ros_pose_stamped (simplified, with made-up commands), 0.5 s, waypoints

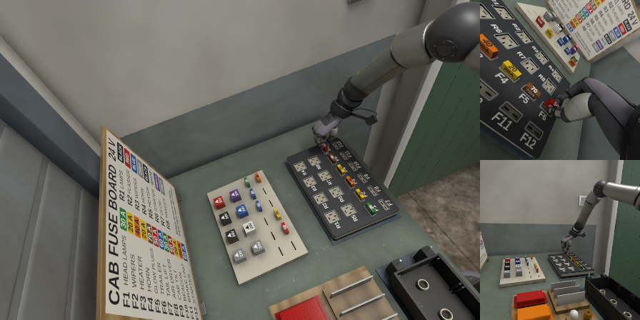R 296 -591 62, 0 0 -100, 100 -3 0, 0, tips 13 31 104, 13 48 106, 5 37 55, -8 36 48. Base. Camera 619 -99 737, -7 -64 -77, -93 32 -19
pose: {position: {x: 0.2964, y: -0.5905, z: 0.0622}, orientation: {x: -0.719, y: -0.695, z: -0.001, w: 0.001}}
gripper: {position: 0.0000}
thumb: {thumb_x: 0.0127, thumb_y: 0.0306, thumb_z: 0.1044}
index: {index_x: 0.0133, index_y: 0.0479, index_z: 0.1056}
middle: {middle_x: 0.0054, middle_y: 0.0369, middle_z: 0.0548}
ring: {ring_x: -0.0084, ring_y: 0.0356, ring_z: 0.0483}
base: {forward: 0.0000, left: 0.0000, turn_left: 0.000}

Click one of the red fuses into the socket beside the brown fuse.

pose: {position: {x: 0.2960, y: -0.5907, z: 0.0582}, orientation: {x: -0.720, y: -0.694, z: -0.001, w: 0.001}}
thumb: {thumb_x: 0.0135, thumb_y: 0.0373, thumb_z: 0.1021}
index: {index_x: 0.0144, index_y: 0.0409, index_z: 0.1033}
middle: {middle_x: 0.0053, middle_y: 0.0368, middle_z: 0.0546}
ring: {ring_x: -0.0083, ring_y: 0.0357, ring_z: 0.0482}
base: {forward: 0.0000, left: -0.0001, turn_left: 0.000}
